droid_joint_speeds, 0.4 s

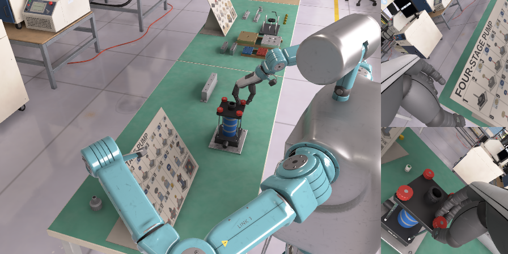R joints 104 82 -110 125 64 -47 35, 438 -325 988, -1 1 -100, 95 30 -1, 17, tips 14 31 124, 24 62 126, 6 62 125. L joints 63 70 -36 96 88 -77 2, 506 386 1108, -5 -13 -99, -94 34 0, 44, tips 15 -6 124, 15 -87 125, 6 -44 74. Torso joints 338. Base. Camera -6 805 1783, 42 -67 -62, -85 -53 0

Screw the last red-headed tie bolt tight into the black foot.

[-0.02, -0.52, -0.01, 0.24, -0.63, -1.37, 2.42, 0.98, 0.000, 0.000, 0.000, 0.000, 0.000, 0.000, 0.000, 0.000, 0.000, 0.01, 0.00, 0.00, 0.00, 0.00, -0.01, 0.00, 0.54, 0.000, 0.000, 0.000, 0.000, 0.000, 0.000, 0.000, 0.000, 0.000, -0.004, 0.000, 0.000, 0.000]
